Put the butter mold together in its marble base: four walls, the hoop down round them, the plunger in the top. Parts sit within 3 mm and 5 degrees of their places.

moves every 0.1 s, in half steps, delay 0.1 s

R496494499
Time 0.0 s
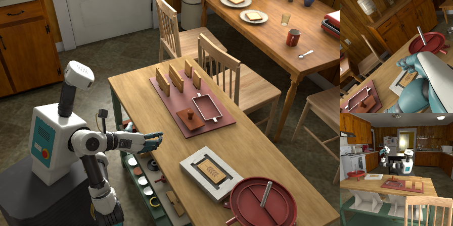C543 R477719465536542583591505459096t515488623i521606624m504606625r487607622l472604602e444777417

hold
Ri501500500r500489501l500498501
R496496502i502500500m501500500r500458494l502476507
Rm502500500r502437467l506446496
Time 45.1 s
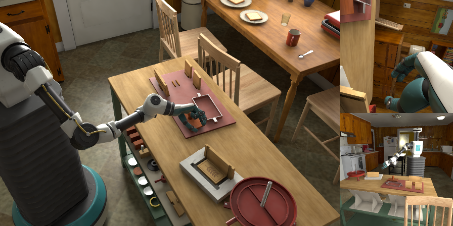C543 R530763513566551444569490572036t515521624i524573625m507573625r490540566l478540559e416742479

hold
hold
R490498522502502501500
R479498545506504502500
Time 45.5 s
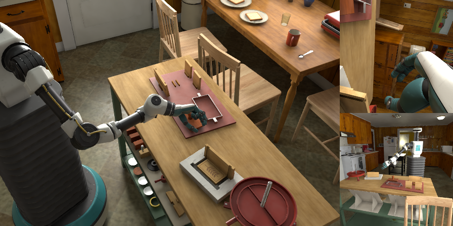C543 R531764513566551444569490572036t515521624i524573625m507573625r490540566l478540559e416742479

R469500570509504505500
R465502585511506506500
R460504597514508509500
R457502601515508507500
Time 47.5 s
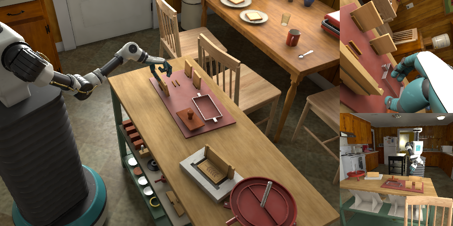C543 R490772612537587467588479543036t515521624i524573625m507573625r490540566l478540559e394751562

R469514560509504502500
R477516541506502499500
R488510518503502500500
hold
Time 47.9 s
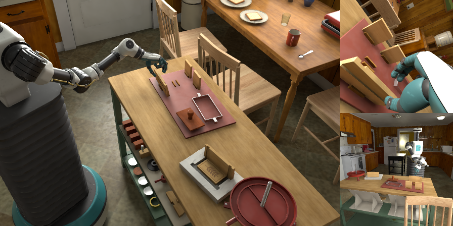C543 R484775623535589470589478539036t515521624i524573625m507573625r490540566l478540559e392746569

R499496502
hold
R497496500
R500504500t500505500i500496500m500495500
R502516501500500503500
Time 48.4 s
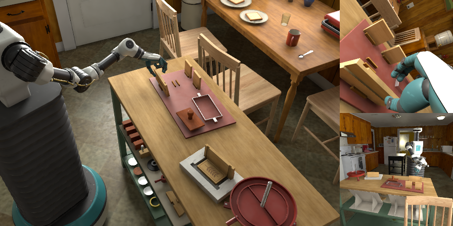C543 R484775624535589471589478539036t515521624i524573625m507573625r490540566l478540559e392745570

R506528502t500505500i500496500m500495500
R506532502t500504500i500496500m500495500
R504530501t500504500i500496500m500495500
R503522503t500504500i500496500m500495500
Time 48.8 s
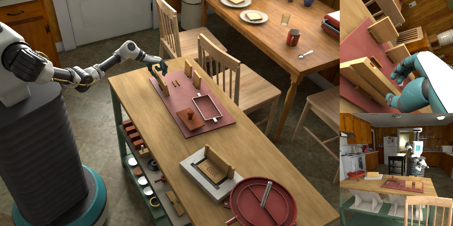C543 R486781624534589470590479539025t515527624i524568625m507567625r490540566l478540559e394745569

R502514501t500504500i500496500m500495500
Rt500504500i500496500m500495500
Rt500505500i500496500m500495500
R497496500t500505500i500496500m500495500
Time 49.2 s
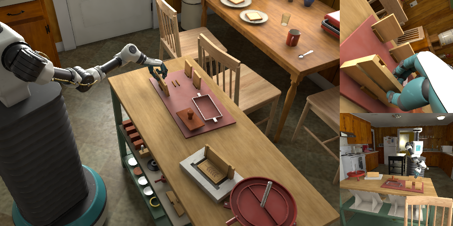C543 R487785624534589471590479539014t515532625i524562625m507560625r490540566l478540559e395744569

Rt499500500i500495500m500499500
Ri500495500
Ri500495500
Rt500507498i500499499m499497499
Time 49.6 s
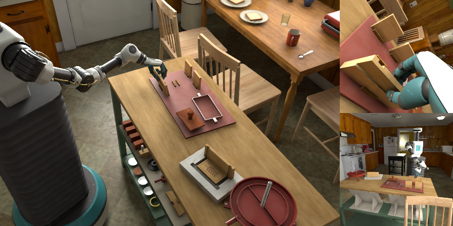C543 R487785624534589471590479539010t515533625i524558626m507558626r490540566l478540559e395744569

Rt501512497i499498498m499495498r500500497l501500498
Rt501511497
Rt501509498i499497499r500500497l501500497
Rr500500497
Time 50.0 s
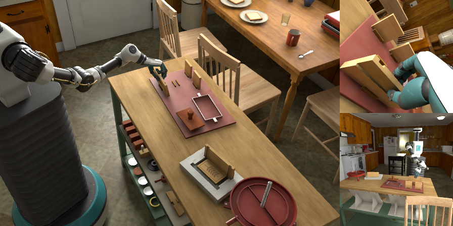C543 R487785624534589471590479539008t515535624i524558625m506557625r490540564l479540558e395744569

Rr500500497l500500498
R497492500
R497474500r500501497l500500498
R499452494
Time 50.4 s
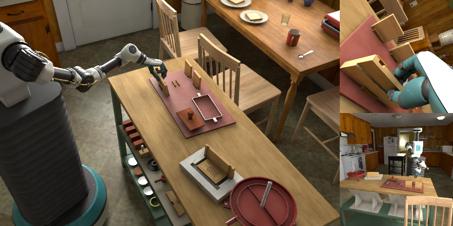C543 R486784624534589471590479539008t515535625i524558625m506558626r490540560l479540555e395744569

R504436470
R511436439r499501499l500501499
R519446413499500502500
R523460398497498503500
